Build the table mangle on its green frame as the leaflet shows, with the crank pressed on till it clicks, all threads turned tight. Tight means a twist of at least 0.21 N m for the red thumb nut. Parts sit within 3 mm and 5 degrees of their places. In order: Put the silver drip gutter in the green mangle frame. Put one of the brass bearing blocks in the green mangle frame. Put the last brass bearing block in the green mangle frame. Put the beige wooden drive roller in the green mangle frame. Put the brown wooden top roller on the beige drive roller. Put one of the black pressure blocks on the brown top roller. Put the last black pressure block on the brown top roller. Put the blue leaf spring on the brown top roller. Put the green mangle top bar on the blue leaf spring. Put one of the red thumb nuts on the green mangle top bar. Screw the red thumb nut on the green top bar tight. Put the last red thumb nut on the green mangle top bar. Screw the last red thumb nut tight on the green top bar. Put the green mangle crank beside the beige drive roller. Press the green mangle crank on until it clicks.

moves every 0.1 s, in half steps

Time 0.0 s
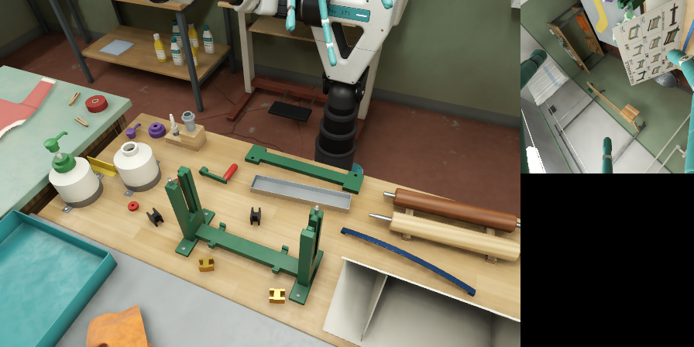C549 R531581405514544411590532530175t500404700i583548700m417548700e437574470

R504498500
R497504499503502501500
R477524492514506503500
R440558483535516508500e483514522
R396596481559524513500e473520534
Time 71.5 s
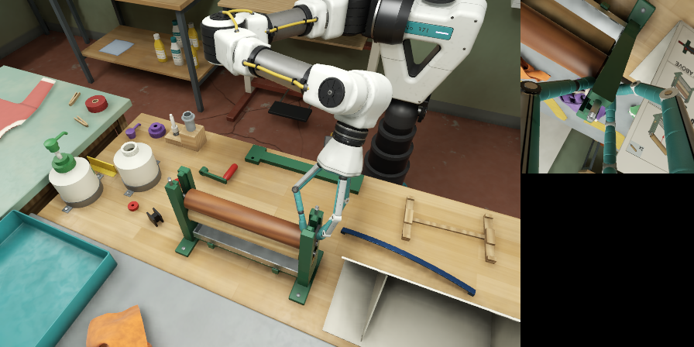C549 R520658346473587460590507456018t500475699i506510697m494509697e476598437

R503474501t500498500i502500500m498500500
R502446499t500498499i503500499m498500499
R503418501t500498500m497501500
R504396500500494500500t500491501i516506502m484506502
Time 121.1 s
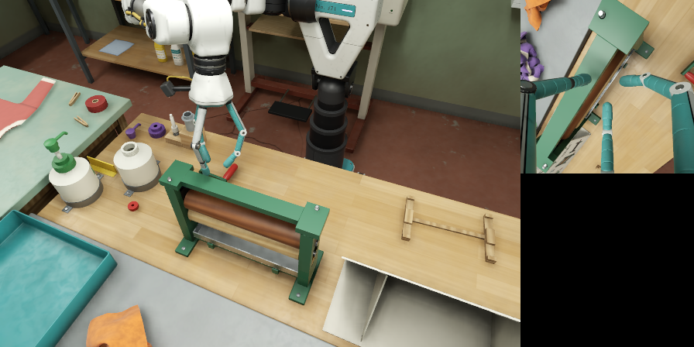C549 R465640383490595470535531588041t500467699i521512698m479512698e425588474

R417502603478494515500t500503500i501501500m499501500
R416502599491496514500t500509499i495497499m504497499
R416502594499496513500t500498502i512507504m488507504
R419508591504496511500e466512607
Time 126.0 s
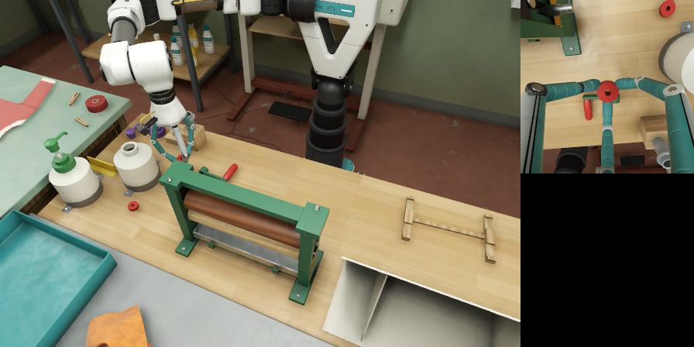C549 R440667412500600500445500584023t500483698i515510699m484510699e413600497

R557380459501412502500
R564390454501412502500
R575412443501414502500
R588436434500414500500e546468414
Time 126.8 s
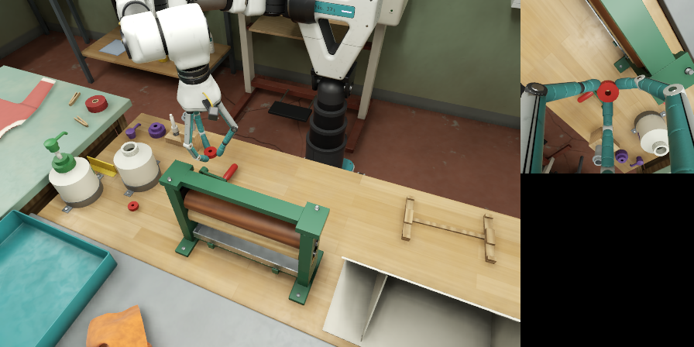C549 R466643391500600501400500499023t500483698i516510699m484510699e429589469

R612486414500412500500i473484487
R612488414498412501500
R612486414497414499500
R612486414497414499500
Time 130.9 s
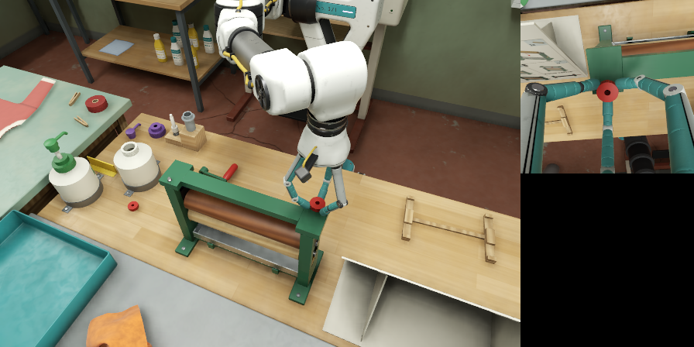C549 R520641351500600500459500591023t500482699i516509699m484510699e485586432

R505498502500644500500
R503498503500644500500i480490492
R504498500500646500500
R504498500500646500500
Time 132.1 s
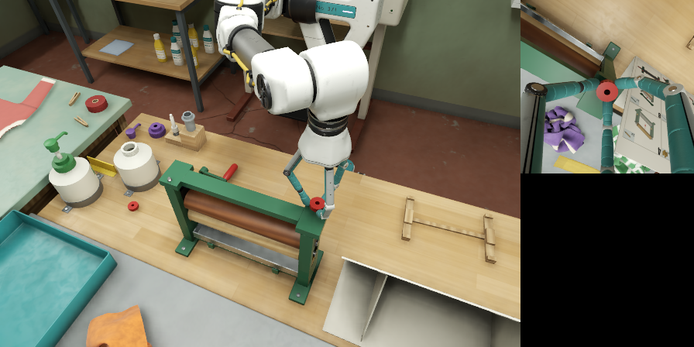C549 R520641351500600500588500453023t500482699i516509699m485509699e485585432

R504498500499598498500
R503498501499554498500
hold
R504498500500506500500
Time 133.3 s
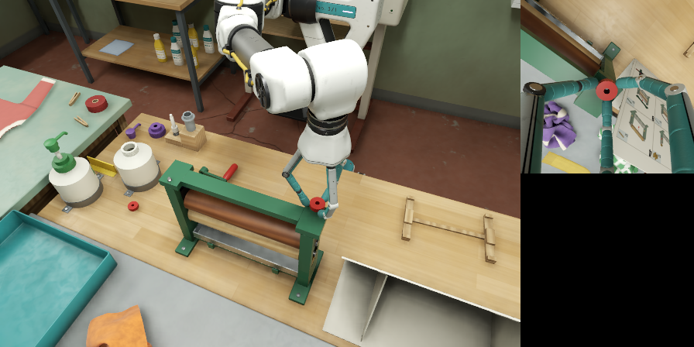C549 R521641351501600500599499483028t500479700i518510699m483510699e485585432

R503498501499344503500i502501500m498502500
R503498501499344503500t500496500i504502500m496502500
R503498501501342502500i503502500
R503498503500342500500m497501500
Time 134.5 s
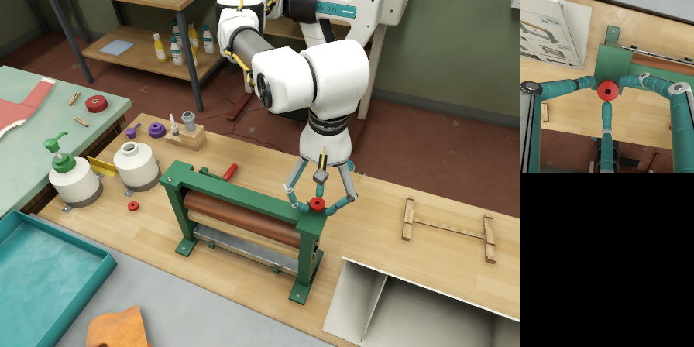C549 R521641351500600500419500559038t500475700i522512699m478512699e485586432

R503498501500344500500
R503498503498344501500
R503498503498344501500
R501498502500342500500
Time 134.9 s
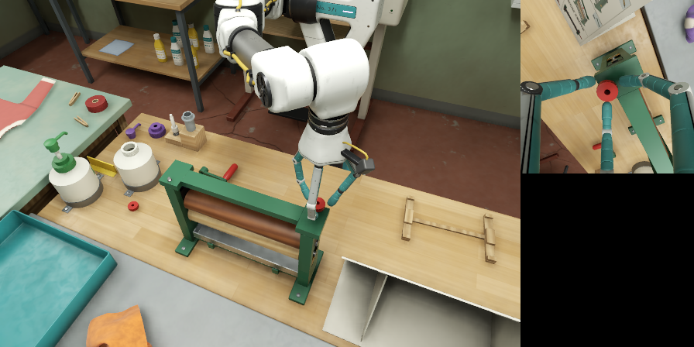C549 R521641351500600499401500485038t500475700i522512699m478512699e485586432

R503500501500342500500
R504500500500342500500t500505500i496498500m504498500
R503500503500342500500
R501500504500396500500t500505500m504498500
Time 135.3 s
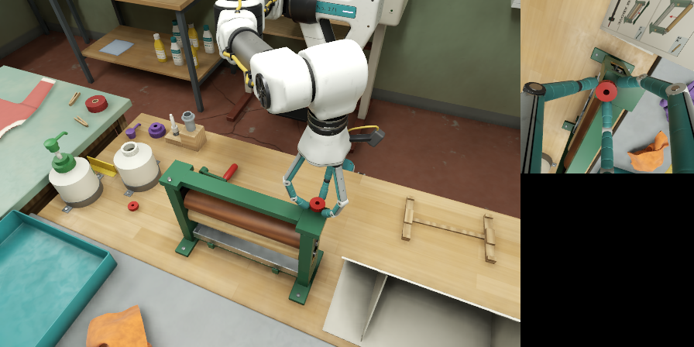C549 R521641351501600500460500408030t500479700i518511699m481511699e485587432

R503500503500492500500t500504500i496498500m504498500
R503500501500582500500t500501499m504498500
R503500501500632500500t500506498i494497498m507496498
R503498501500650500500t500512496i487493495m514491495
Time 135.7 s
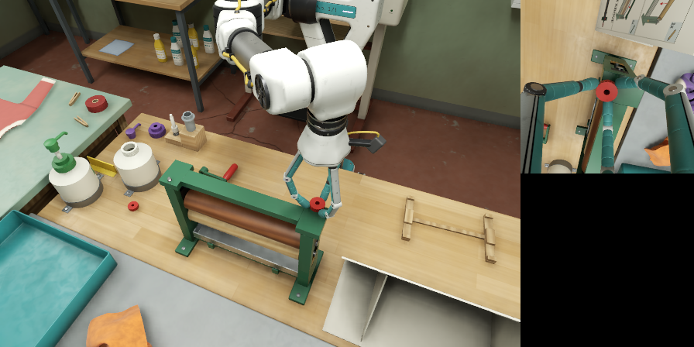C549 R520641351501600500428500430025t500481699i516509699m484510699e484587432

R503498501500656500500t500518494i481490492m519487491
R503498501500658500500m518487492
R503498501500658500500t500516495i482490493
R503496501500656500500m518487492
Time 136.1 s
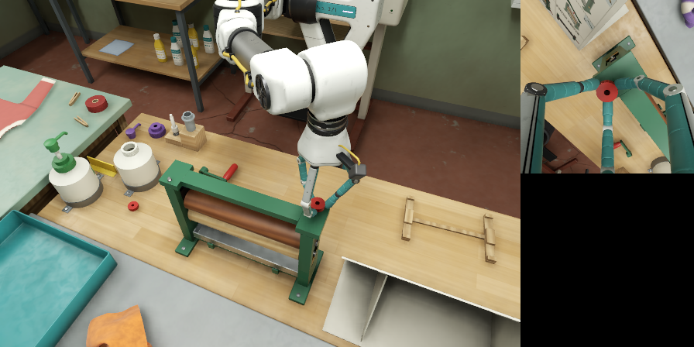C549 R520641351500600500401500512023t500482699i515509698m484510699e484587432

R504496500500656500500
R504498500500658500500
R505498502500658500500
R503496503500658500500m518485492
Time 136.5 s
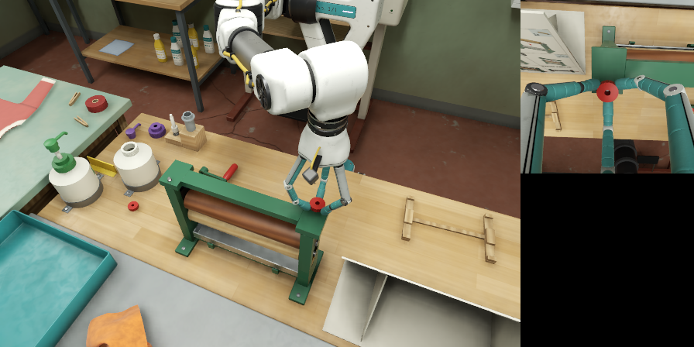C549 R520641351500600500448500585023t500483699i516509698m484511699e485586432

R503496503500658500500
R505496502500658500500
R504498500500658500500
R504498500500656500500
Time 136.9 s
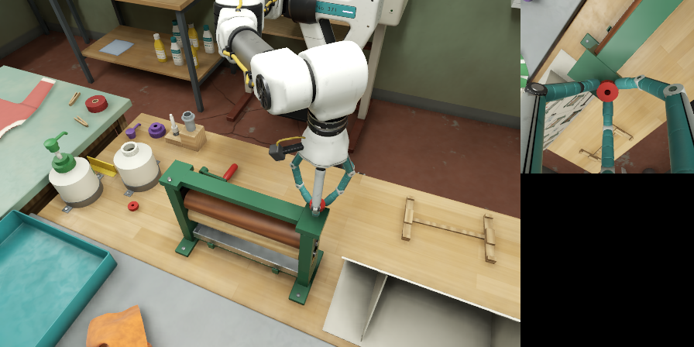C549 R520641351500600500534500594023t500483699i516509699m484510699e485586432

R504498500500656500500
R504496500500658500500
R504496500499658498500
R504496500499658498500t500515495i481490492m516485492
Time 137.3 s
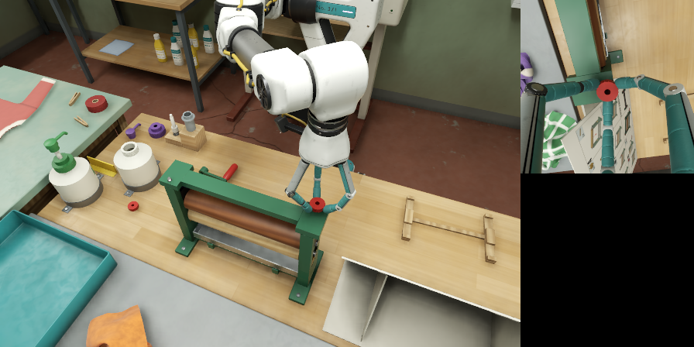C549 R520641351500600500590500543023t500482699i516509699m485510699e485586432

R504498500499658498500
R504498500500658500500
R504496500500658500500
R503496501500630500500
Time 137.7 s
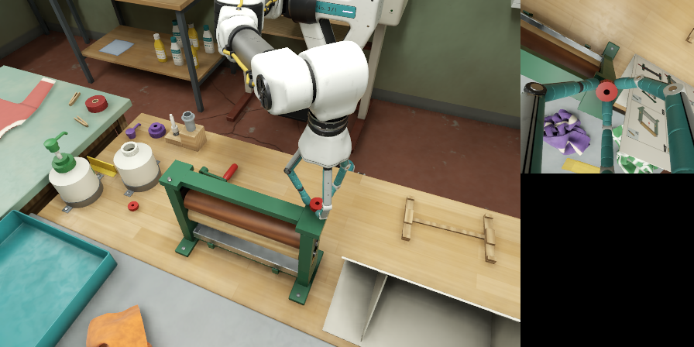C549 R521641351500600500584500446023t500481699i516508698m484509699e485585432

R503496501500582500500
R503496501500538500500i482491493
hold
hold
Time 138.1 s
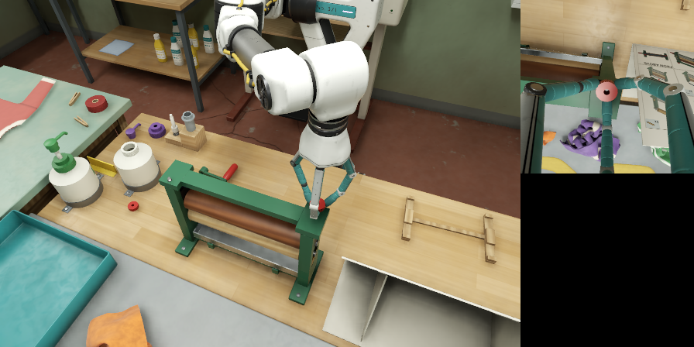C549 R521641351500600500568500427023t500481699i515508698m484509699e485585432

hold
R503496501500450500500t500512497i486493496m512489495
R503494501500400500500t500504499i495498499m504496499
R503494501498362501500t500499500i501500500m500501500
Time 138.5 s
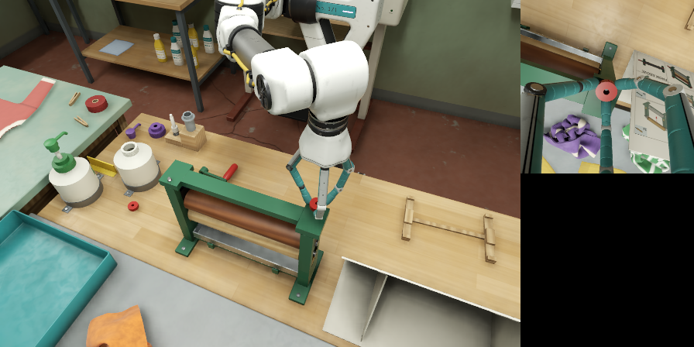C549 R521641351500600500588500452025t500480699i515510699m483508699e485585432

R500496500498348501500t500499500i502500500m500502500
R500496500498344501500t500499499i502500499m499502499
R503498501501342502500t500498499i502500499m498502499
R503500501501342502500t500497500i502500499m497502500
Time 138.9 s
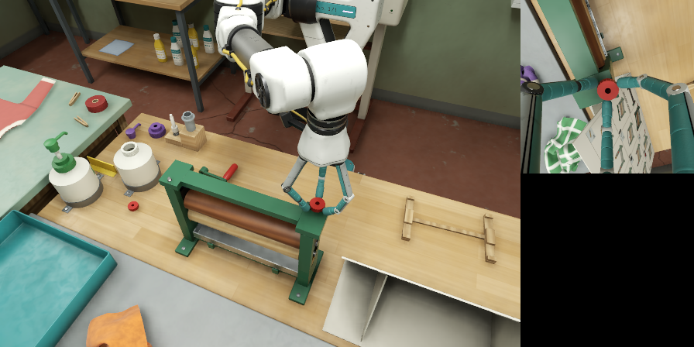C549 R520641351500600499596500527030t500478698i519511698m482510698e485585432

R503500503501342502500i502500500
R503498503500342500500
R503498503500344500500t500499500i501501500m499501500
R503498501498344501500i501501501m498501501
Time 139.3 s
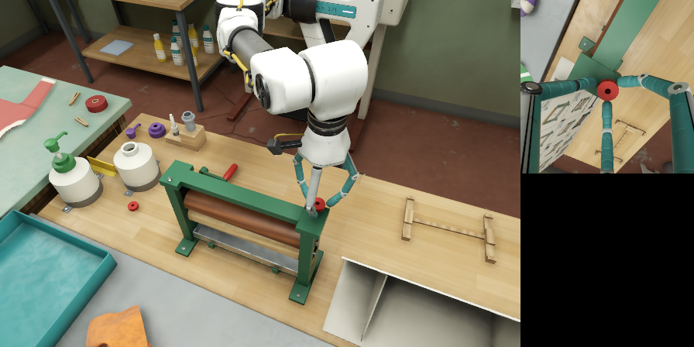C549 R520641351500600500529500596035t500476699i521511698m479512699e485586432

R503498501498344501500t500498500i502501501
R503498501498342501500t500499501i501501501
R501498504500342500500
R503498503501342502500
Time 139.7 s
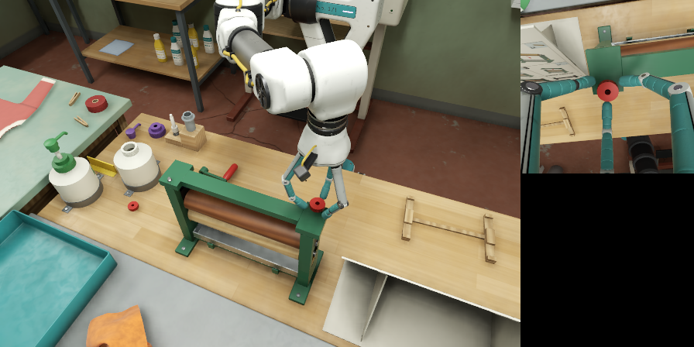C549 R520641351500600500443500582038t500475700i522512699m478512700e485586432

R503498503500342500500
R503498501498342501500
R503498501498344501500
R503498501498344501500
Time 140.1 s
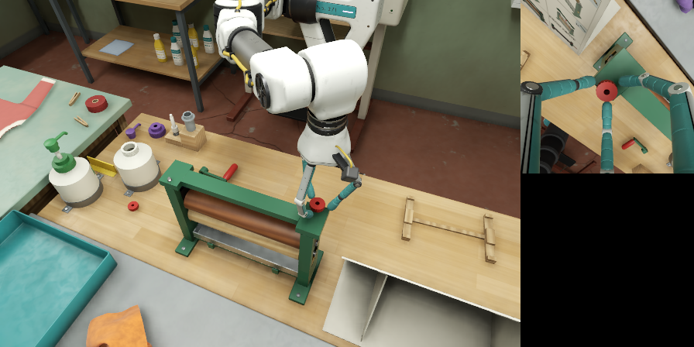C549 R520641351500600499400500507038t500475700i522513699m478512700e484586432

R503500503500344500500
R503500503501342502500
R503500501501342502500t500504500i498499500m503499500
R503498501500342500500t500506500i496498500m505497500
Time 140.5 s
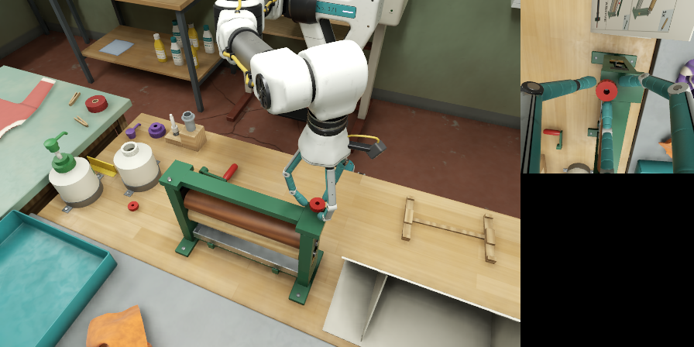C549 R520641351500600500433500426034t500477700i521512699m479512700e485587432

R503500501500360500500t500506500i496498500m505497500
R503500501500442500500t500505500i496498500m505497500
R503500501500538500500t500501499i496498500
R503498501500612500500t500507497i494496498m508496497
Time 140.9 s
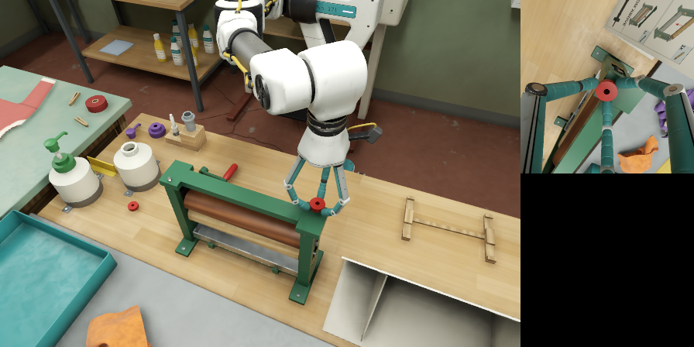C549 R520641351500600500453500412026t500480700i517510700m483510700e485587432

R503498501500644500500t500514495i487492495m515491494
R503498503500654500500t500519494i481490492m520486491
R503498501500656500500
R503498501500658500500t500517495
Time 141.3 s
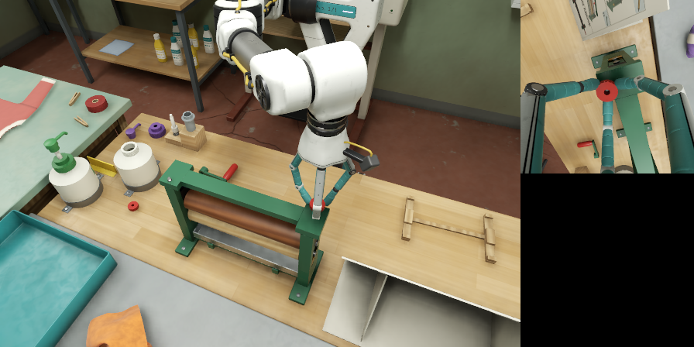C549 R520641351500600500402500478023t500482699i515509699m484510699e484587432

R503498501500658500500
R503498501500658500500m519486492
R503498501500658500500
R503498501500658500500
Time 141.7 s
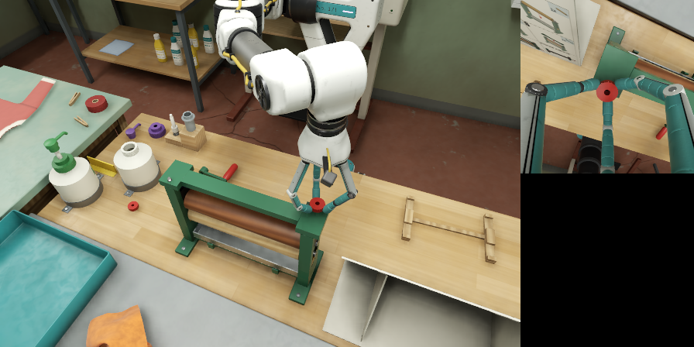C549 R520642351500600500422500563023t500482699i515509699m484510699e484587432

R503498501500658500500
R504498500500658500500i482489493m519485491
R504498500500658500500
R504498500500656500500
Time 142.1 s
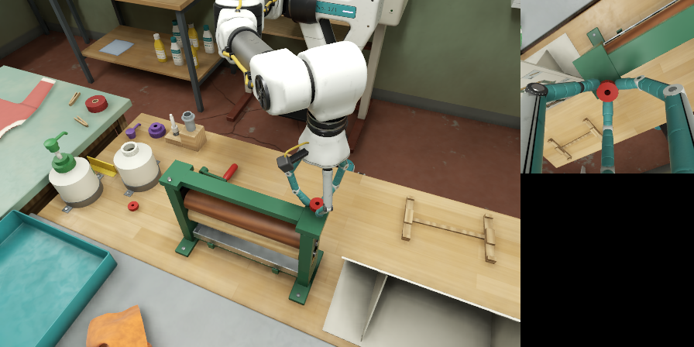C549 R520642351500600500501500600023t500483699i515510699m484510699e484586432

R504498500500656500500
R503498501500656500500t500515495m519484491
R503498501500658500500
R503498501500658500500
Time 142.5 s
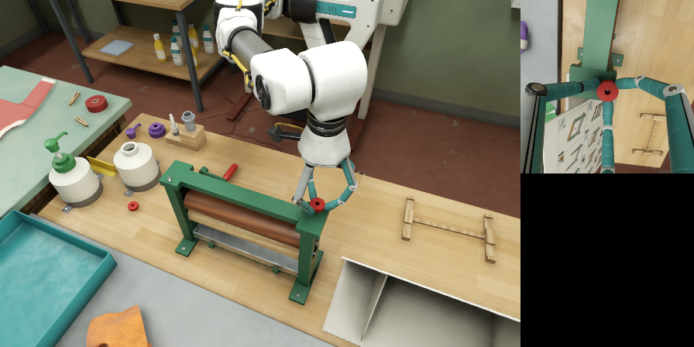C549 R520642351500600500579500562023t500482699i516509699m485510699e484586432

R504498500500658500500i481489492m518483491
R504498500500658500500
R504498500500658500500
R503496501500658500500
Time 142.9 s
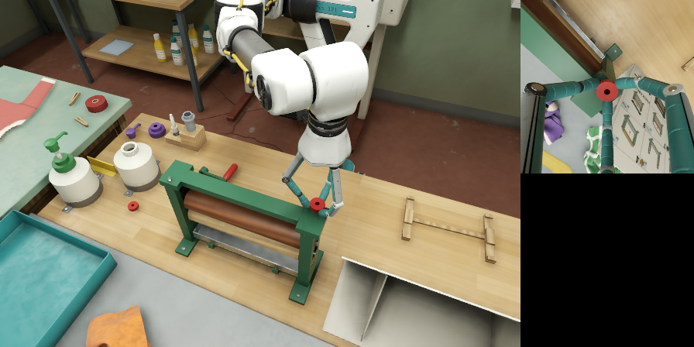C549 R520642351500600500599500488023t500482699i516509699m485509699e485586432

R503496501500648500500
R503496501500608500500
Ri481491493m517484492
Rt500514496i484493494m514486493
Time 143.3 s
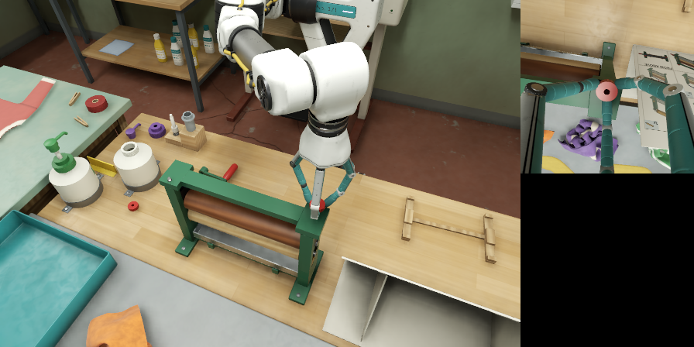C549 R521642351500600500569500428023t500481699i515509699m484509699e485585432

Rt500511497i487494496m511488495
Rt500513496i486492495m514487494
Rt500512497i488493496m512489495
R503496501500474500500t500506499i494497498m506494498
R503496501500426500500t500501500i499500500m501500500
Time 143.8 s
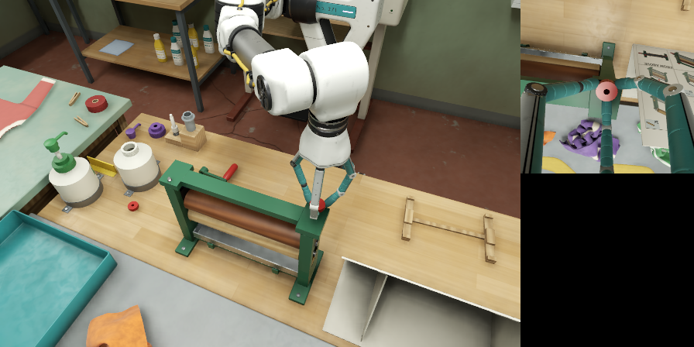C549 R521642351500600500570500429024t500481699i515509699m484508699e485585432

R503496501498382501500t500499500i501500500m499501500
R501496502498356501500t500499500i502500500
R503498501500346500500t500498499i502500499m498501499
R503498503500344500500t500498499i502500499m498502499
